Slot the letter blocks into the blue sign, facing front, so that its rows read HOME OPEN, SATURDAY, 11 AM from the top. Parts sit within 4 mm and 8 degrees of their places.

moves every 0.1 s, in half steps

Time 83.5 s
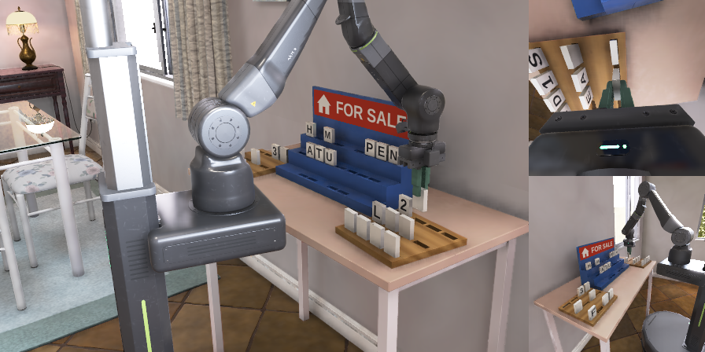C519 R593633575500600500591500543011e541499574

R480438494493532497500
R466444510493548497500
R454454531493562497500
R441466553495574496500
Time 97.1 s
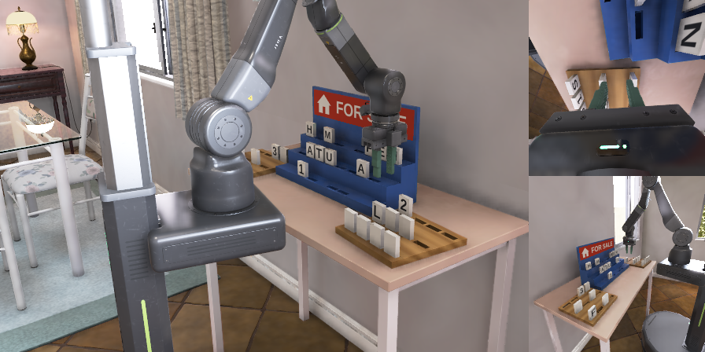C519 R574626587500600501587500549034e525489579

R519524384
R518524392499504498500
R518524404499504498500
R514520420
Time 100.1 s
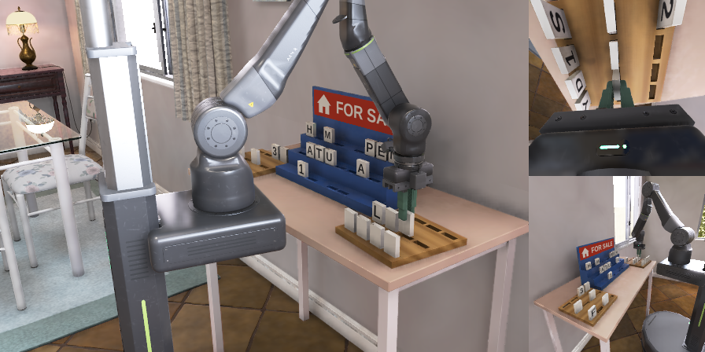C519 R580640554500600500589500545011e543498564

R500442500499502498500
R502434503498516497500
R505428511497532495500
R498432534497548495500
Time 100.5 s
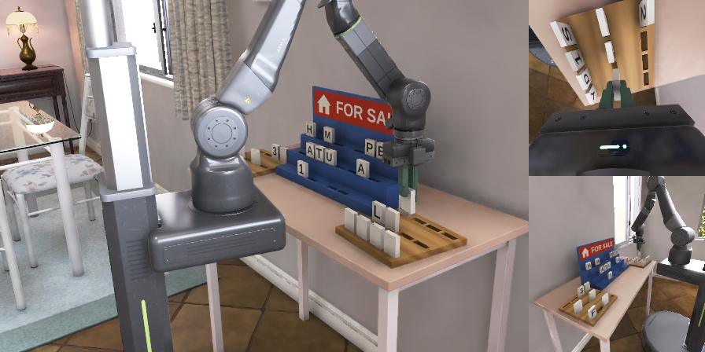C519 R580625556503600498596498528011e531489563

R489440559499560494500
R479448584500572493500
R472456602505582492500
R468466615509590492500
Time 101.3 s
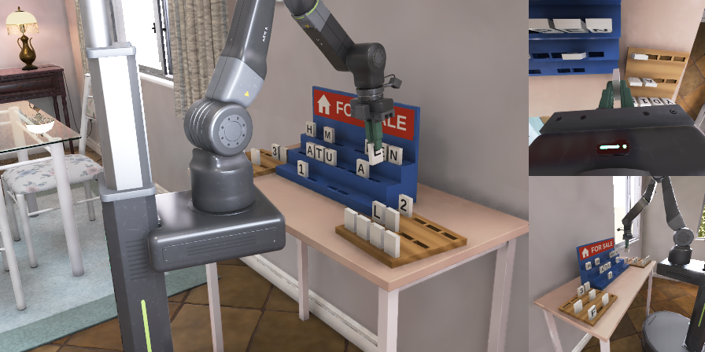C519 R568610603510599499551494414011e509481579

R460494624520598497500
R460496624520598497500
R461498626519598500500
R461500626520594502500
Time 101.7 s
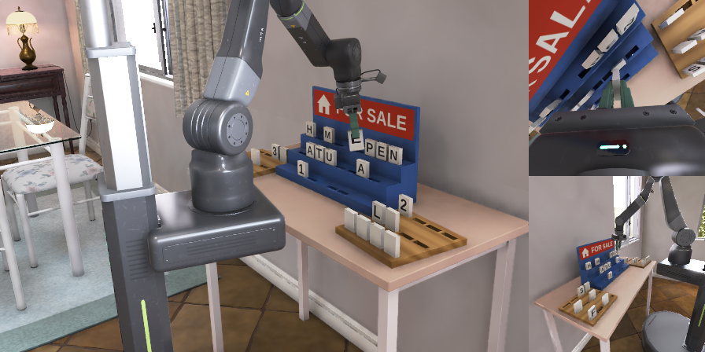C519 R560609631513599503480506402011e503483589

R460500624520590502500
R460500622520582502500
R462502613518572503500
R469502597515560505500
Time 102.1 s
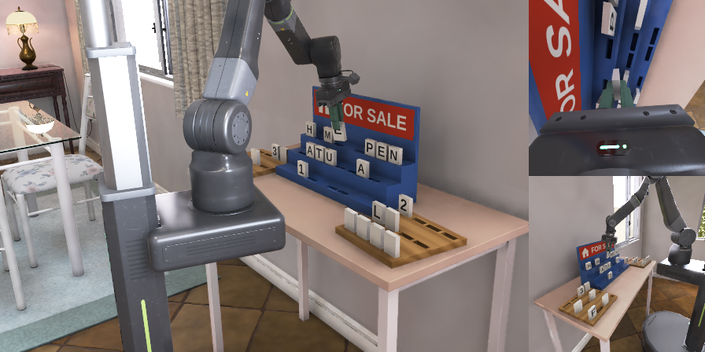C519 R552610654515599507433516428011e499487601

R476502579512548504500
R485502547508530502500
R493500519504514500500
R499498506
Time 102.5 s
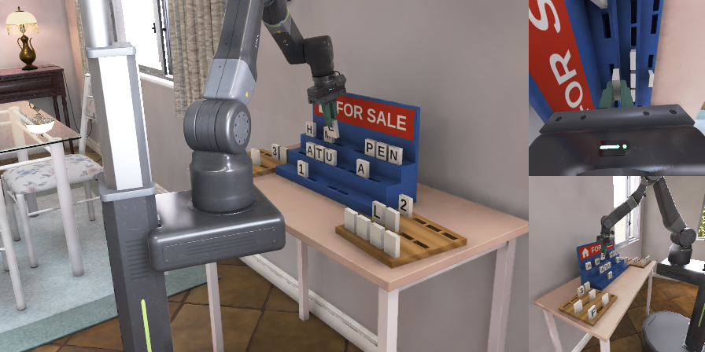C519 R549610666516598509417519448011e497490607

hold
hold
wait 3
R501498494
hold
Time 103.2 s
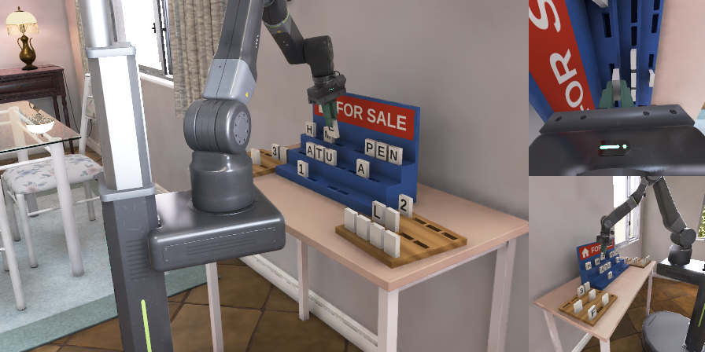C519 R549610666516598510417519448011e498490607

hold
hold
R511508503
R523518507
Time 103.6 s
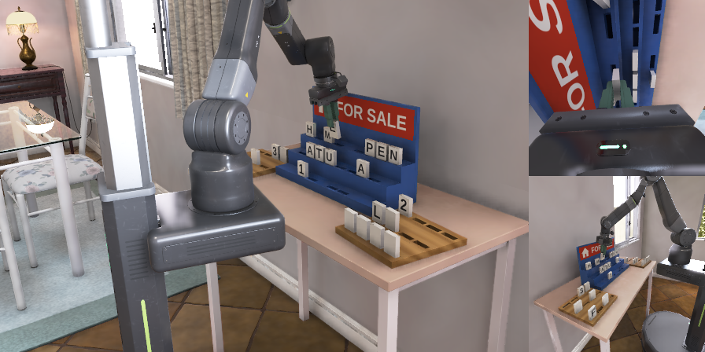C519 R551611667516598510417519448011e498491608

R520526506
R509528504
R501524502
R499520498499500503500
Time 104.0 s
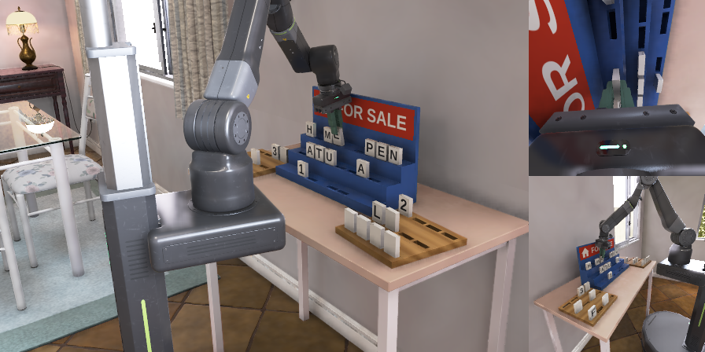C519 R553617668516598509417518448011e501495612

R499516498
R502512499499500503500
hold
hold
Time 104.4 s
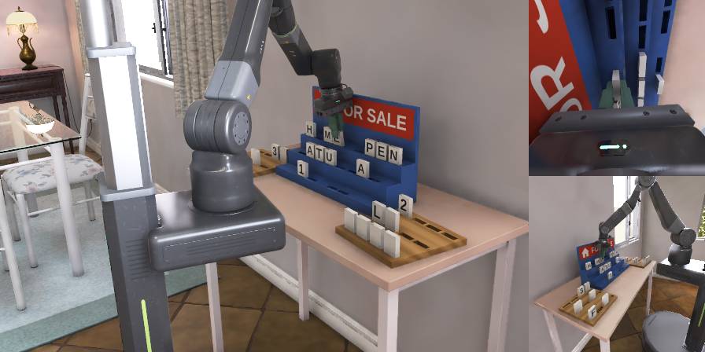C519 R553620668514599509417516447011e503496613

R498498497
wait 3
R498498497500500500528
hold
hold
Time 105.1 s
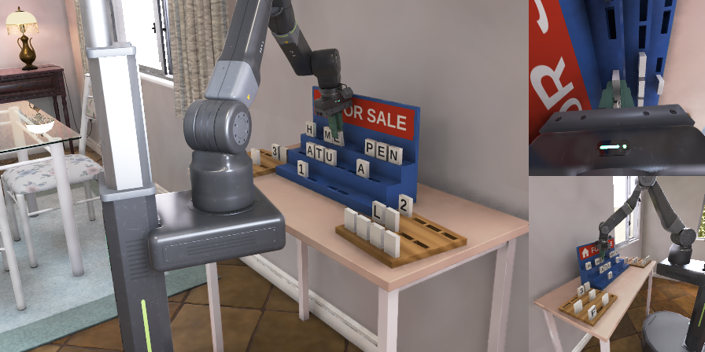C519 R553620668514599509417517447011e503496613

hold
hold
hold
hold
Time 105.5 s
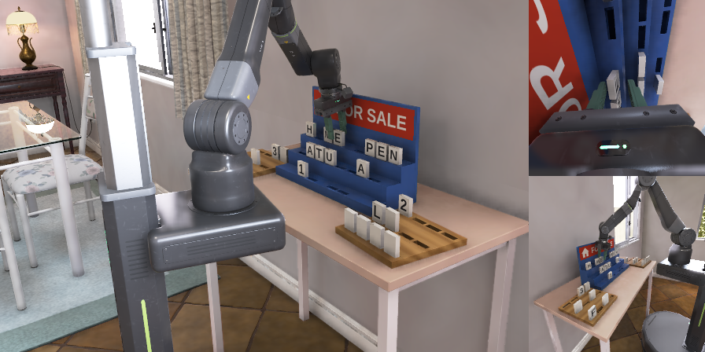C519 R553620668514599509417517447039e503496613

hold
R499494498500500500495
R499476498
R496460500
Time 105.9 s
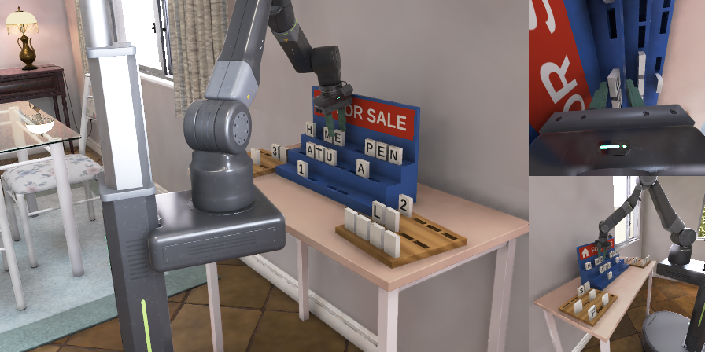C519 R553616668514599509417517447034e502495612

R476464510498500501500
R452478525498500504500
R430494539498500504500
R415506546498500504500
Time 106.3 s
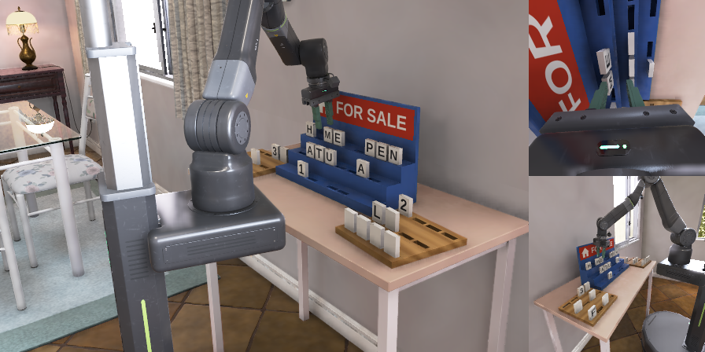C519 R541613675512599507416514447034e497494613

R404516553497500507500
R398524559497500507500
R396532563497500507500
R395536566497500507500
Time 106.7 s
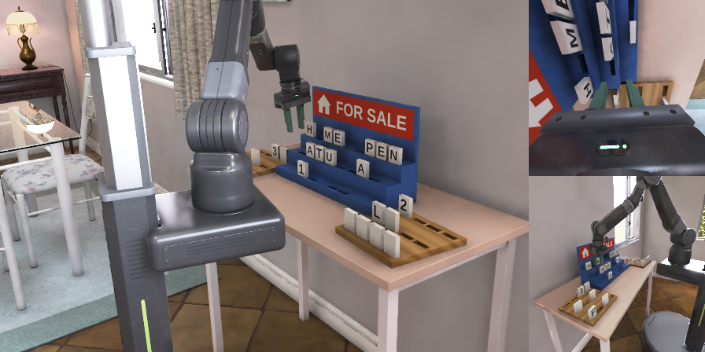C519 R519619689507600504416508447034e487499622

R398542566495500508500
R401544564495500508500
R406542561497500507500
R415538556499500506500
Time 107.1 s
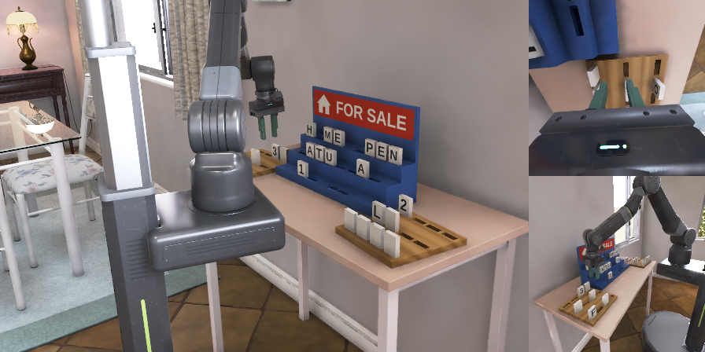C519 R498629704503600500415503447034e477510634

R430534546499500506500
R445526537
R466514521499500503500
R485506510
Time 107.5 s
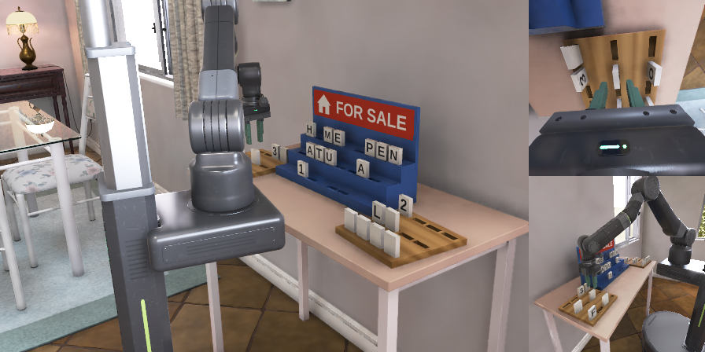C519 R488634711501600499415500447034e471518640

hold
hold
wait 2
R501516497
R503534498
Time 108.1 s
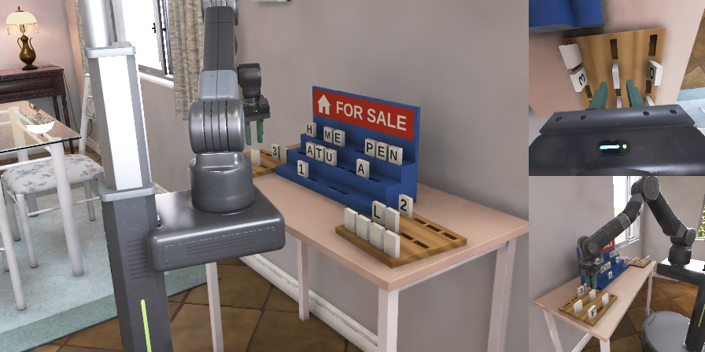C519 R487636711500600499415500447034e471519641

R502542499
R501538497500500500466
R501526497
R501512497
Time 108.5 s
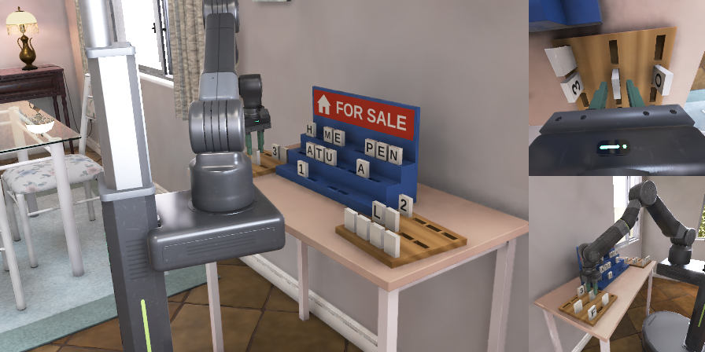C519 R488644711500600499415500447034e472524644

hold
R499500498
hold
hold
R499482498
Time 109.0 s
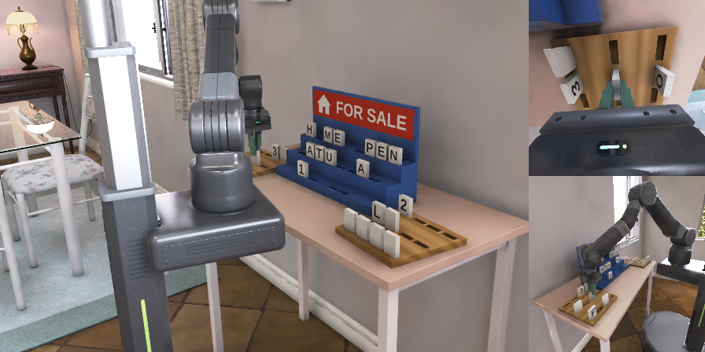C519 R488645711500600499415500447011e472524644

R499464498
R501448497
R502442496501496502500
R513446483500474500500
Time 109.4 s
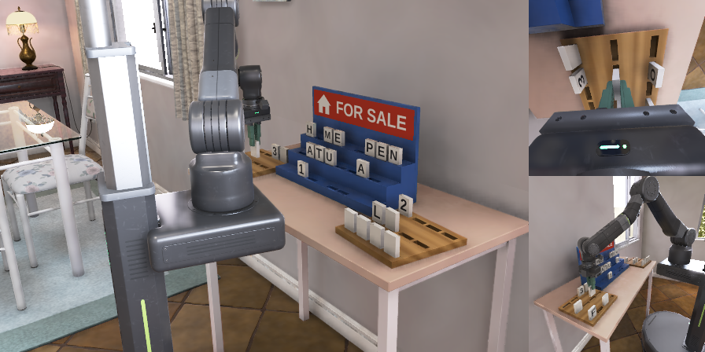C519 R488635711500600500416499446011e472518640

R525454468500450500500
R536460452500430500500
R546466438498416501500
R556472427498406501500
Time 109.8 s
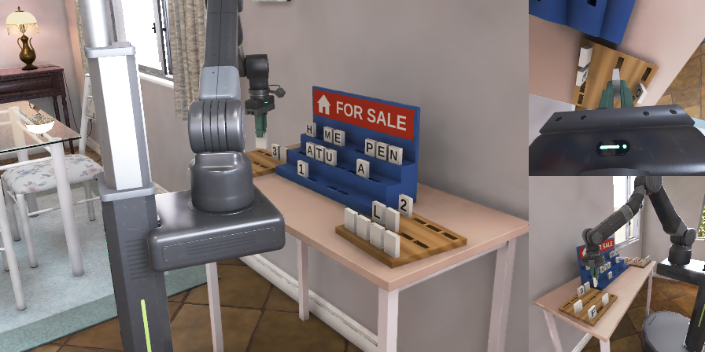C519 R494627703500600500445500416011e476508632

R562478421498400501500
R567482415498400501500
R572486412501400502500
R576488407501398502500
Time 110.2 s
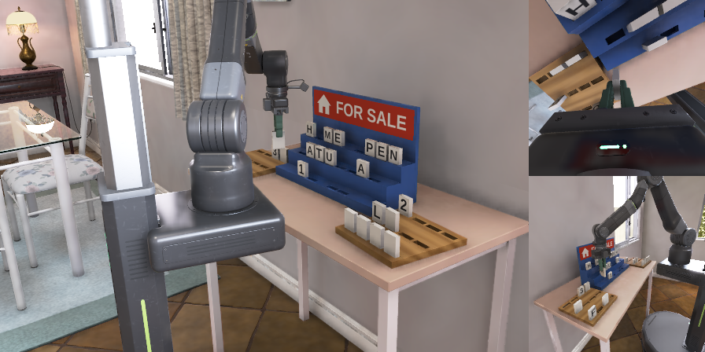C519 R510622683499600500527500404011e484499622

R578490406500398500500
R578494409500400500500
R577496412500400500500
R574498418500398500500
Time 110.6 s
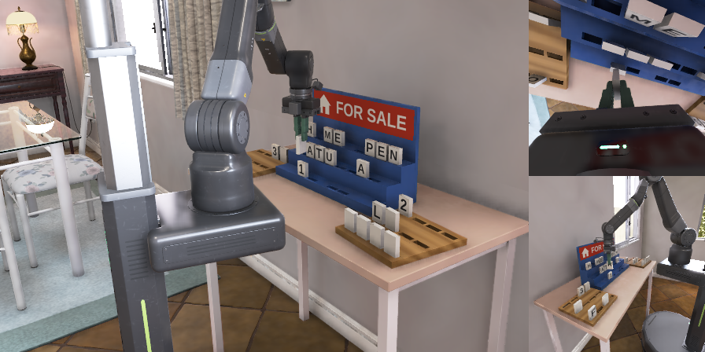C519 R527621663499600499586501449011e493493612

R571498425500398500500
R566498433500402500500
R561500443502406499500
R554502459501418497500
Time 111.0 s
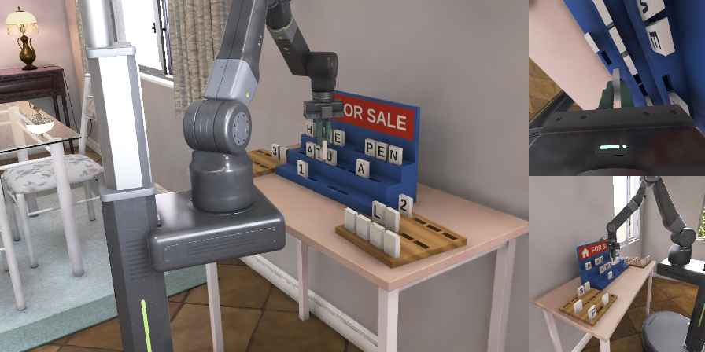C519 R542621648499600500598502522011e502491606

R546500471501434497500
R528500485502460499500
R513498494502482499500
R504498500
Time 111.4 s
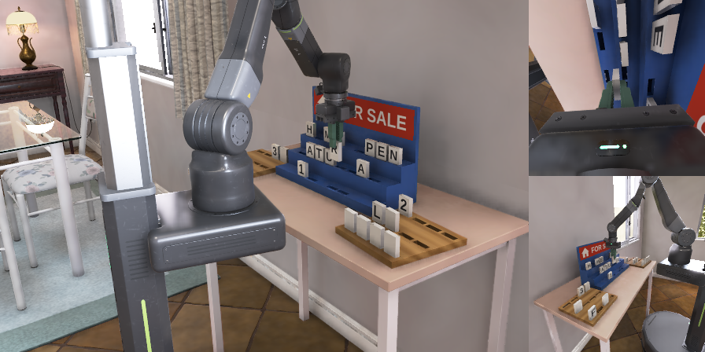C519 R549621644500600500585500553011e505491604

hold
hold
hold
R510508505
R521518511
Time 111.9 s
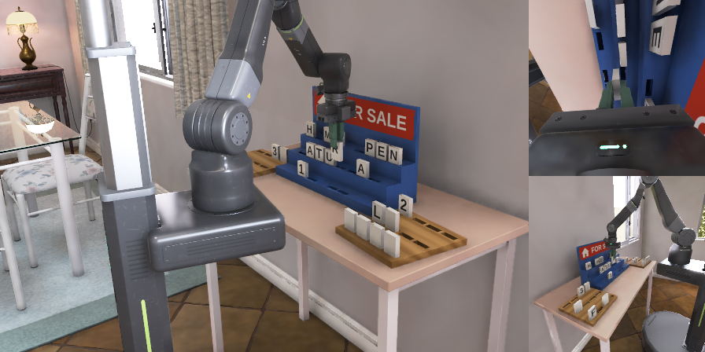C519 R550622645500600500585500553011e506492605

R517524508
R508526505
R501526502
R499526498
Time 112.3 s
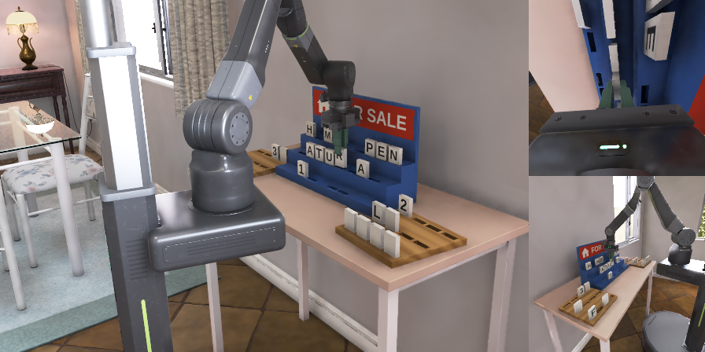C519 R553628647500600500585500553011e510496610

R498520497
R498514497
R498506497
hold
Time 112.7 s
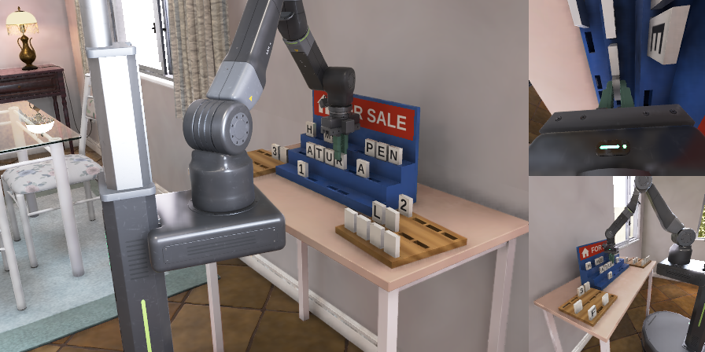C519 R553632647500600500585500553011e511498611

R499500498
hold
R499500498500498500523
hold
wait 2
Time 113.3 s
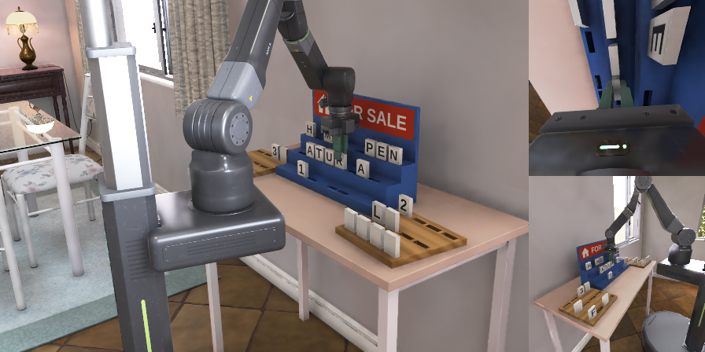C519 R553632647500600500584500554014e511498611

hold
hold
hold
hold
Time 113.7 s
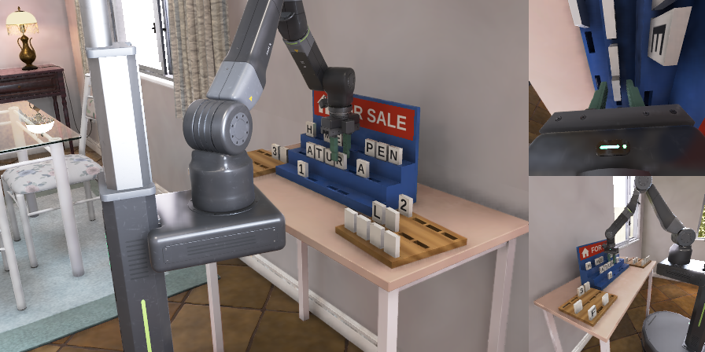C519 R553632647500600500584500554034e511498612

R501494497
R501476497
R499460494
R500458474500502500500
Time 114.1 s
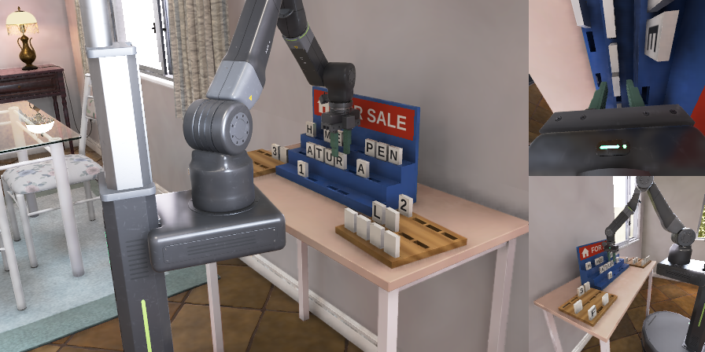C519 R553627647500600500584500554034e509496609

R504466453
R508476429502502499500
R509486412
R508494396500502500500
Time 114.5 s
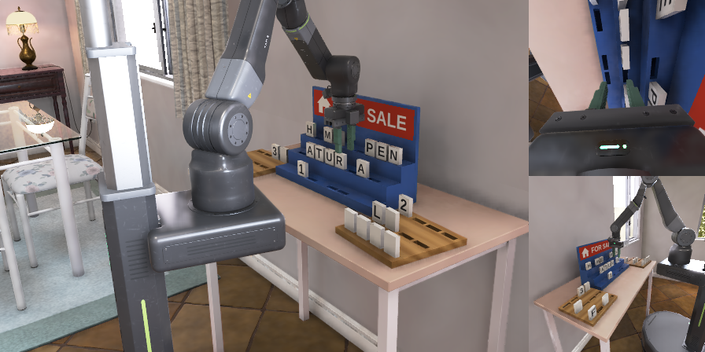C519 R554622635500600501585499552034e509489599

R507500387498504501500
R508506377500504500500
R509510372500504500500
R508514370
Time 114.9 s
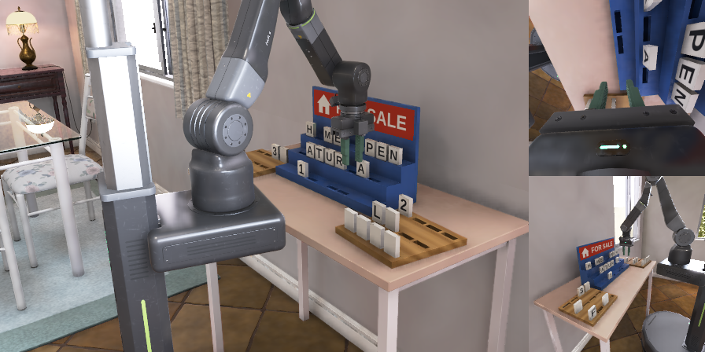C519 R556623606500600501587500550034e512485587

R508518370497504499500
R510518369
R509520372499504498500
R510522376
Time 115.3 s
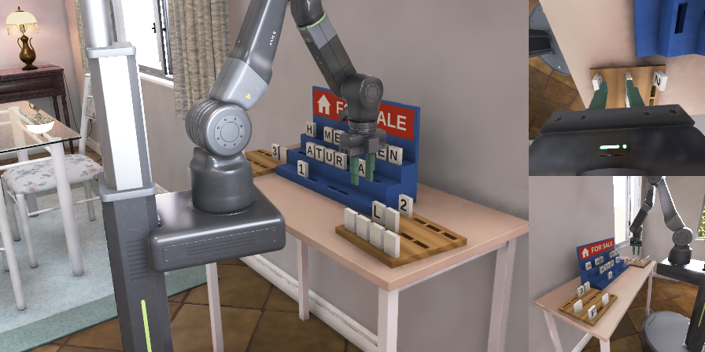C519 R558628577500600501588500547034e519485575

R508522381498504501500
R506522390
R507520401499502498500
R507516420499502498500
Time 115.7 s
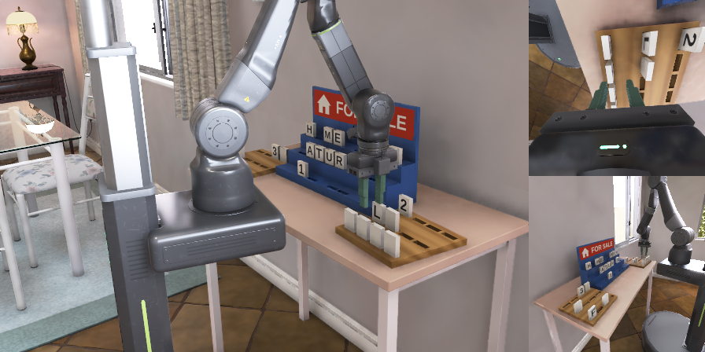C519 R559632553500600501589500545034e528487563

R506512437
R503508463
R501502483
R500500496
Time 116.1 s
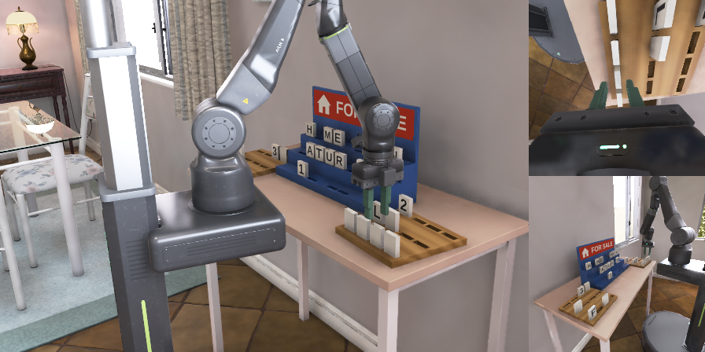C519 R560634544500600501589500545034e531489557

hold
hold
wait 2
R498500501
R498500504
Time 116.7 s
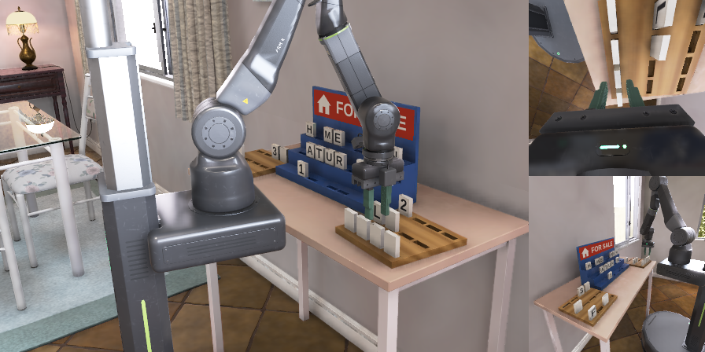C519 R560634544500600500589500545034e532489557

hold
hold
hold
R500516500
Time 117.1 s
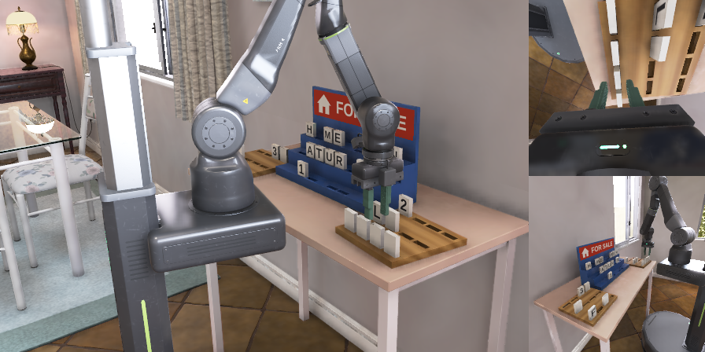C519 R560635544500600500589500545034e532489557

R500534500
R501542502
R500540500500500500466
R499526498
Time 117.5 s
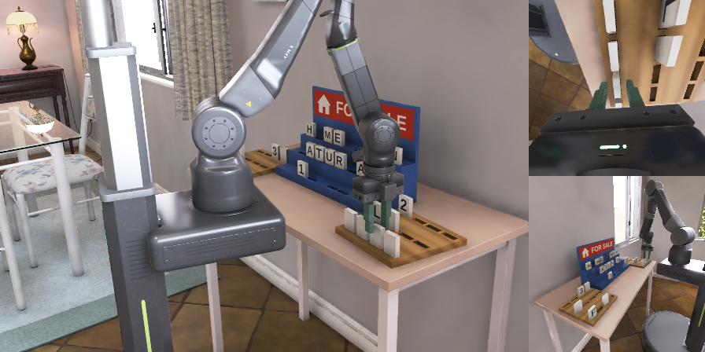C519 R561644544500600500589500545034e540495558

R497512499
R498504501
hold
hold
R498484501
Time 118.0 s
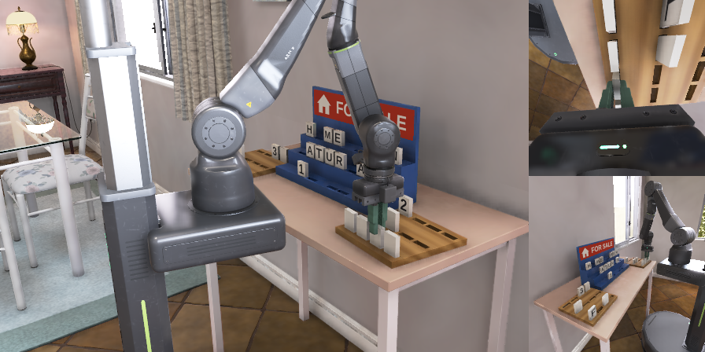C519 R561645544500600500589500545011e542496558

R498466501
R496450500
R498442501499504498500
R505438504497522499500
